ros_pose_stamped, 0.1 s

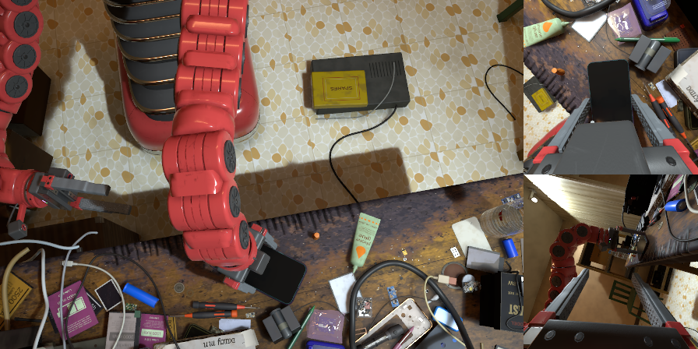R 584 -103 85, 33 93 17, 21 11 -97, 80. L 737 128 24, 16 23 -96, 80 -60 0, 76. Camera 781 123 888, -24 4 -97, 18 98 0
right_pose: {position: {x: 0.5836, y: -0.1031, z: 0.0852}, orientation: {x: -0.640, y: 0.057, z: -0.193, w: 0.741}}
right_gripper: {position: 0.0800}
left_pose: {position: {x: 0.7369, y: 0.1280, z: 0.0240}, orientation: {x: -0.886, y: -0.442, z: -0.125, w: 0.065}}
left_gripper: {position: 0.0762}

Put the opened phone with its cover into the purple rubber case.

right_pose: {position: {x: 0.5871, y: -0.0798, z: 0.0693}, orientation: {x: -0.650, y: 0.090, z: -0.197, w: 0.729}}
right_gripper: {position: 0.0600}
left_pose: {position: {x: 0.7209, y: 0.1204, z: 0.0218}, orientation: {x: -0.918, y: -0.371, z: -0.129, w: 0.062}}
left_gripper: {position: 0.0665}
